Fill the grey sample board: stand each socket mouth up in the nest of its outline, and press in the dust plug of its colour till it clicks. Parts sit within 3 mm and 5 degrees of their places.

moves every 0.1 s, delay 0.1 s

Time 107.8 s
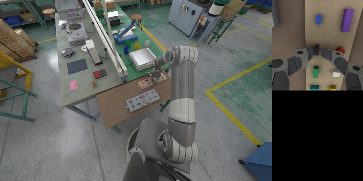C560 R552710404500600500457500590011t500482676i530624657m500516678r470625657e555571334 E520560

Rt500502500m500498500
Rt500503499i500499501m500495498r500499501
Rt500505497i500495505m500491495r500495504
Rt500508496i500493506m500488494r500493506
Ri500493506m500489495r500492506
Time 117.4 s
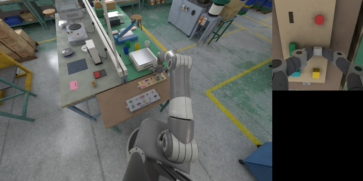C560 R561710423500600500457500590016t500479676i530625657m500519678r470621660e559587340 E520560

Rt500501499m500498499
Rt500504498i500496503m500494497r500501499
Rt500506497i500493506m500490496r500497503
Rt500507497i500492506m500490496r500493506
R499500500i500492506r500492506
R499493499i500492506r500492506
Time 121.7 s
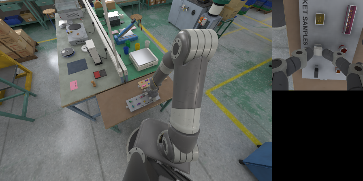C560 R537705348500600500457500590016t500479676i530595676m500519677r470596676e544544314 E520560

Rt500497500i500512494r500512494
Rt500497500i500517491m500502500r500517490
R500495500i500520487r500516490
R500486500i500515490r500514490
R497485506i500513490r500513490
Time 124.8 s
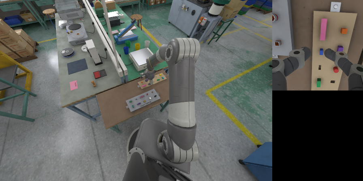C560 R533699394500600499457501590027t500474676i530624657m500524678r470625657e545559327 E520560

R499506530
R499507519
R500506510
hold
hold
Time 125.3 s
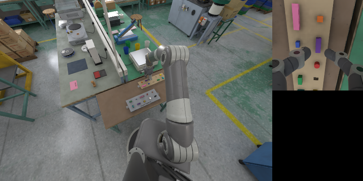C560 R532702408500600499457501590027t500474676i530624657m500524678r470625657e544570334 E520560

R500500500
hold
R500506500t500505500m500494500
R500515500
R500521500t500505500m500494500
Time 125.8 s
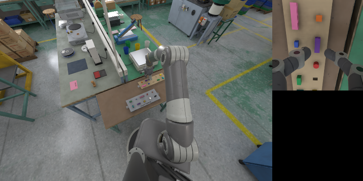C560 R532703409500600500457500590025t500475676i530624657m500523678r470625657e544571334 E520560

R500519501t500505500m500494500
R500512500t500505500m500494500
Rt500505500m500494500
Rt500501500m500499500
Rt500502499i500499501m500494498r500499501
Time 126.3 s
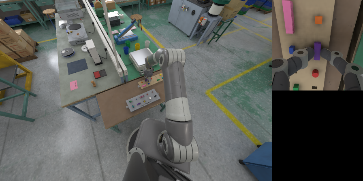C560 R532710409500600500457500590010t500482676i530624657m500515679r470625657e544576337 E520560

Rt500505498i500493505m500490496r500494505
Rt500507497i500493506m500488495r500493506
Ri500492506r500492506
Rt500508497i500492506m500488495r500492506
Ri500492506r500492506
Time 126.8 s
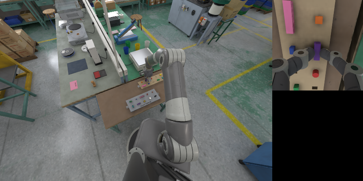C560 R532710409500600500457500590008t500482675i530617663m500513678r470618663e544576337 E520560

R500497499i500492505r500492505
R499489498i500492505r500492505
R497482490i500492505r500492505
R493480477500500501500i500492505r500492505
R489483464i500492504r500492504
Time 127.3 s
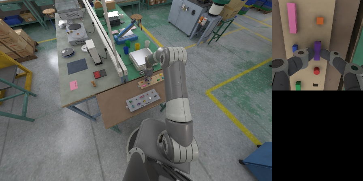C560 R531706407500600500457500590008t500482675i530605671m500513678r470606671e544571334 E520560

R486487455
R484491450499500501500r500496502
R484494449i500497501r500496502
R484496449498500501500
R484497449498500501500
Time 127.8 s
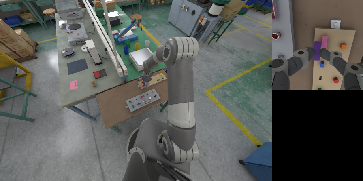C560 R524700383498600500457499590008t500482675i530596676m500513678r470597676e541554323 E520560

R484498449499500501500
R484499449499500501500
R484500449499500501500
R483502449498500502500
R485503453
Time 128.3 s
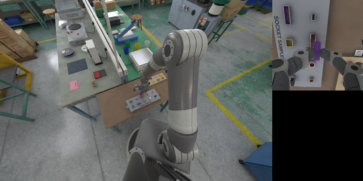C560 R515699355497600499457499590008t500482675i530595676m500513678r470595677e536543312 E520560

R488504460
R491506470
R494508482499500501500
R497508492
hold
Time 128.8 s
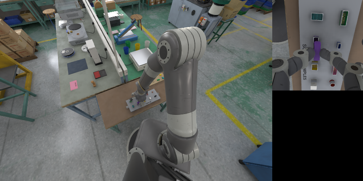C560 R509702336495600498457499590008t500482675i530595676m500513678r470595677e531540308 E520560

R500500499
hold
hold
R500502500
R499504500
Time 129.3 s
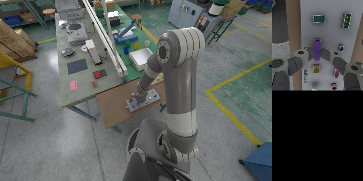C560 R508703335494600498457500590008t500482675i530595676m500513678r470595677e531541308 E520560

R500505501
R502505501
R501504500502500497500
R498503499503500495500
R497501499502500496500
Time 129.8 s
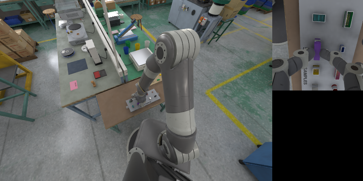C560 R508705335496600498457500590007t500482675i530595676m500513678r470595677e528543309 E520560

R500501500501500498500
hold
hold
hold
Rt500506498m500491497
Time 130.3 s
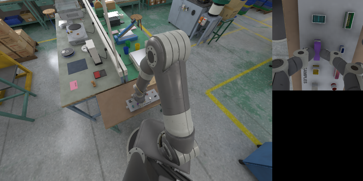C560 R508706335500600501457499590007t500482675i530595676m500513678r470595677e523543308 E520560

Rt500502499m500497499
Rt500499500m500501500
Rt500498500m500502500
Rt500497500m500503500
Rt500496500m500504500
Rt500490500i500514493m500510500r500515492
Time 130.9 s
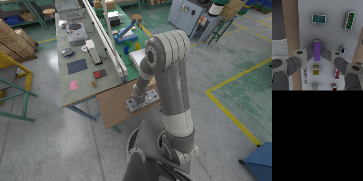C560 R508706335500600500457500590013t500480676i530595676m500516678r470595677e523543308 E520560

Rt500493500i500520489r500522487
Rt500495500i500520488r500522486
Ri500516489r500515489
R500498500i500511492r500509492
R500490500i500507494r500506495
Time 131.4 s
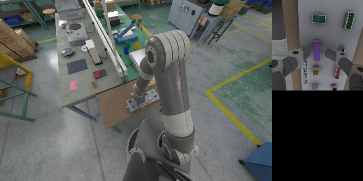C560 R508706335500600500457500590030t500472676i530620662m500526678r470620661e523543308 E520560

R499483502
R494488511i500502498
R489498520i500503497
R492504516
R498505506
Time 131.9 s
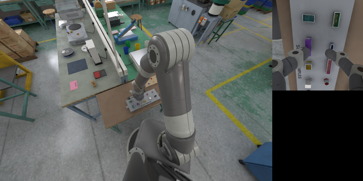C560 R505701340500600500457500590030t500472676i530622659m500526678r470625657e524541306 E520560

R501506499500501500500
R501507499
R500511500
R500513500t500497502
hold
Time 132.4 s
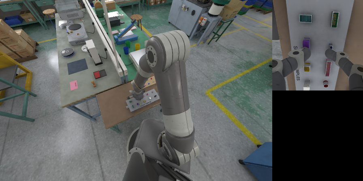C560 R505703341501600499457501590028t500474674i530622659m500526678r470625657e523543308 E520560

Rt500496503
Rt500495504
Rt500494504
R500510501
R500502500t500494504
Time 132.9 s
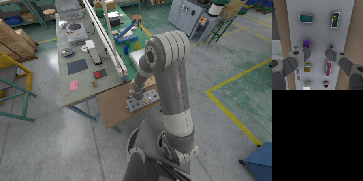C560 R505703341501600498457502590028t500474674i530622659m500526678r470625657e523543309 E520560

R501493501t500494504
R505490505t500495503
R511490512t500500499
R517493521t500503498
R522495528e514502508
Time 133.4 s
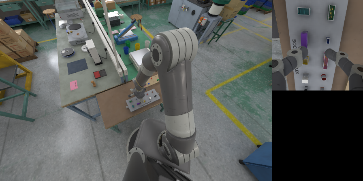C560 R508699345500600500457500590034t500469678i530622659m500526678r470624657e526541307 E520560

R527497534t500502499
R530497538
R532498540
R532498540
R531499539
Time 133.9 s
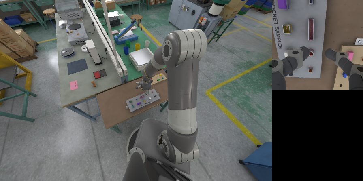C560 R524698364500600500457500590031t500471676i530622659m500526678r470624657e536544313 E520560

R531499540
R532500540
R532500540
R532500540
R532501540
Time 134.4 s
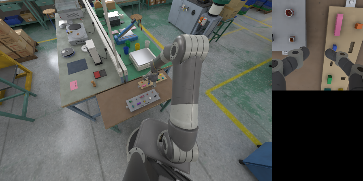C560 R541697387500600500457500590031t500471676i530622659m500526678r470624657e547552322 E520560

R532502540
R532502540
R532502540
R532502540
R531503540
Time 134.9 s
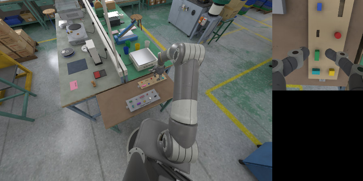C560 R559698409500600499457500590031t500471676i530622659m500526678r470624657e557566331 E520560

R531504539
R528506534
R523506528
R515507520
R509507513
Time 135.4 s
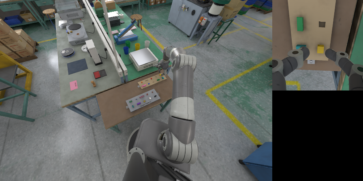C560 R574701427500600499457500590031t500471676i530622659m500526678r470624657e563586339 E520560

R505504506
hold
R500499500
hold
hold
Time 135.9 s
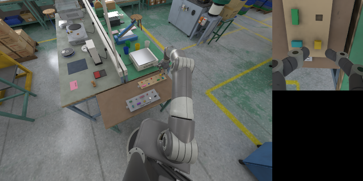C560 R576702430500600500457500590031t500471676i530622659m500526678r470624657e564591341 E520560

hold
R500510500t500506500i500503498m500495500
R500521500
R499522500t500506500m500495500
R500515501t500506500m500495500
R500508500t500506500m500495500
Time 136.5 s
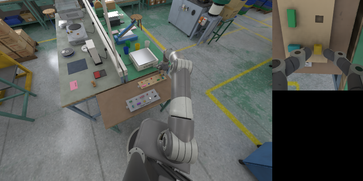C560 R575709429500600500457500590021t500476676i530624657m500521678r470624657e564596341 E520560

Rt500506500m500495500
R500502500500499500500t500506500m500494500
Rt500503499i500499501m500496498
Rt500505497i500495504m500492496r500497503
Rt500508496i500493506m500487494r500493506
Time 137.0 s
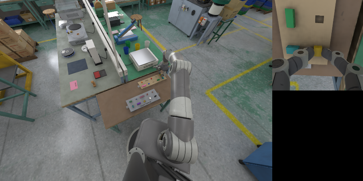C560 R576710430500600500457500590013t500481677i530624657m500517679r470624657e564597342 E520560

Ri500492506r500493506
Ri500492506r500492506
R499500500i500492506r500492506
R499493499i500492505r500492506
R497485496i500492505r500492505
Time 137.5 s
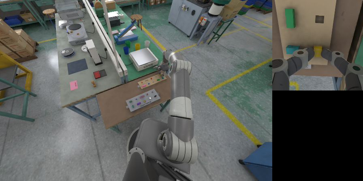C560 R575710430500600500457500590012t500482676i530613666m500516678r470614666e564597342 E520560

R491480486i500492505r500493505
R484482473i500492505r500495503
R478486462i500492504r500496502
R474489456i500492504r500499500
R472491454i500494503r500498501
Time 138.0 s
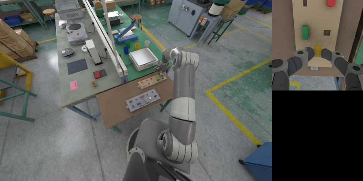C560 R569702419500600501457499590012t500482676i530601673m500516678r470604672e562578336 E520560

R472493454r500496502
R473496454
R473497453
R472497453r500497501
R472497454
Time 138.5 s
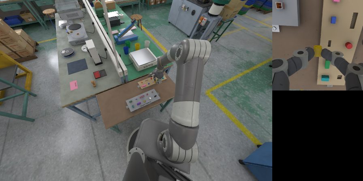C560 R554699393500600501457499590012t500482676i530595676m500516678r470600674e555557326 E520560

R473499454r500497501
R472500453r500497501
R472500453
R473500454
R473502454
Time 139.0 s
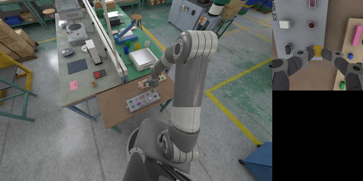C560 R538698368500600501457499590012t500482676i530595676m500516678r470595676e546545315 E520560

R473503455
R475504460
R480505467
R487507478
R493508488
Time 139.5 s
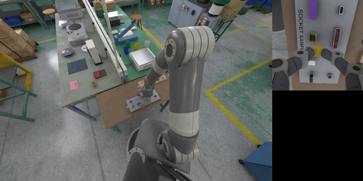C560 R525700346500600501457500590012t500482676i530595676m500516678r470595676e536540308 E520560

R497506495
hold
hold
hold
R500501500
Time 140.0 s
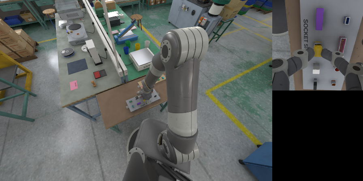C560 R522702341500600500457500590012t500482676i530595676m500516678r470595676e534541309 E520560

R500503500
R501505500
R501506500500501500500
R500505500
hold
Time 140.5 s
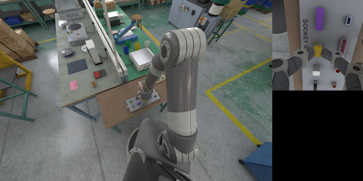C560 R523704341500600500457500590012t500482676i530595676m500516678r470595676e533542310 E520560

hold
Rt500506498m500491497
Rt500502499m500497499
Rt500499500m500501500
Rt500498500m500502500
Rt500497500m500503500
Rt500496500m500504500
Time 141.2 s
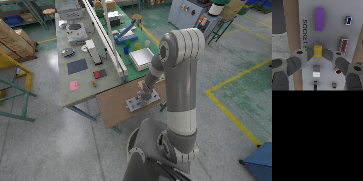C560 R522705341500600500457500590015t500480676i530595676m500519678r470595676e533542311 E520560

Rt500488500i500515492m500511500r500514493
Ri500519489r500520489
Rt500492500i500522486r500519488
Ri500515489r500515489
R500498500i500510492r500511491
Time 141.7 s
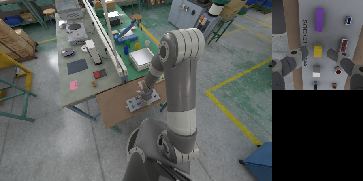C560 R522705341500600500457500590037t500468676i530616664m500529678r470615665e533543311 E520560

R500490500i500506495
R499483502r500504497
R493488514i500502498
R488498524
R491505518
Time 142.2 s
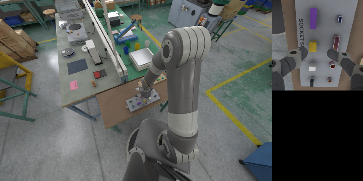C560 R521700345500600501458499591039t500468676i530624658m500530678r470625657e534540308 E520560

R497505506
R501505499
R501507499
R500510500
R500512501
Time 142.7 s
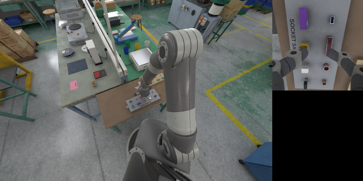C560 R519702349500600499458501591038t500469675i530624657m500530678r470624657e532543311 E520560

R500512501
Rt500499502
hold
R500511500t500498503
R500509500
R500501500t500498503
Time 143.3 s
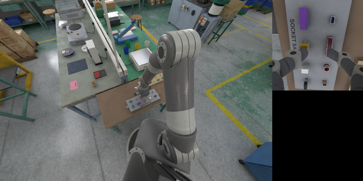C560 R519703349501600497458503590038t500469674i530624657m500530678r470624657e532544312 E520560

R501492501t500498503
R506489505
R512489511t500501500
R518493520t500501498
R524495528
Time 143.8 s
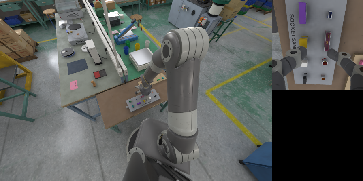C560 R521698351500600500457500590040t500467678i530624657m500530678r470624657e535541310 E520560

R530497533
R534498537
R535498539
R535499539
R535499539e516515514
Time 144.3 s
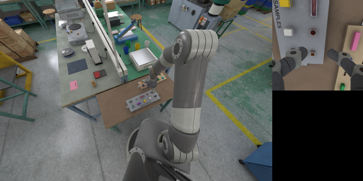C560 R538697370500600500457500590039t500468676i530624657m500530678r470624657e547545316 E520560

R535500539
R535501539
R535501539
R535502539
R535503539
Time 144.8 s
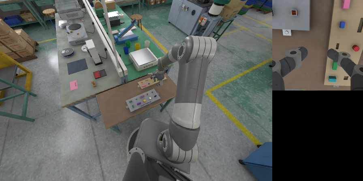C560 R557697391500600499457501590039t500468676i530624657m500530678r470624657e557555324 E520560

R535504539
R535505538
R530506533
R524507528
R517508519
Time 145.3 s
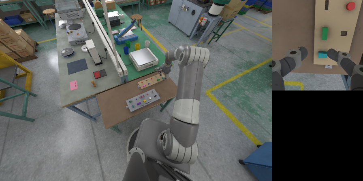C560 R574699410500600499457501590039t500468676i530624657m500530678r470624657e566572333 E520560

R511508511
R504505505
hold
hold
hold
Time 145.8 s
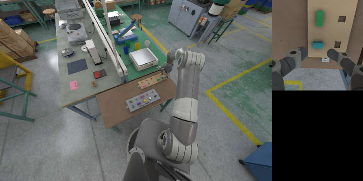C560 R581702418500600500457500590039t500468676i530624657m500530678r470624657e568580336 E520560

R500510501500499500500t500504500m500496500
R500520501m500495500
R500522500t500504500
R500516500t500504500m500495500
R500508500501500500500t500504500m500495500
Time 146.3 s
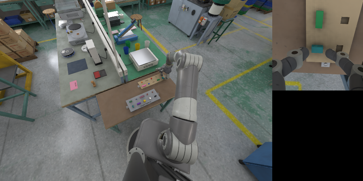C560 R581709418500600499457501590031t500471676i530624657m500526678r470624657e568584337 E520560

Rt500504500m500495500
Rt500504500m500496500
Rt500504500m500496500
Rt500501500m500499500
Rt500503499i500498502m500495498r500499501
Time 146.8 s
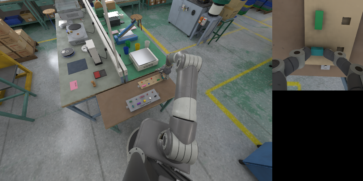C560 R581710418500600500457499590023t500475676i530624657m500521678r470624657e569585338 E520560

Rt500506498i500495505m500491497r500495504
Rt500507497i500493506m500489496r500491508
R500499499i500492506
R499492499t500508498i500492506r500492506
R497484496i500492506r500492506
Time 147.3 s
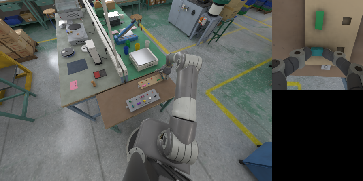C560 R581711418500600500457500590020t500476675i530617663m500519677r470617664e569585338 E520560

R488482487t500507498i500492505r500492505
R478484477i500492505m500489497r500493504
R469487469i500492505
R465490464i500492505r500494503
R464493462i500492504r500493504
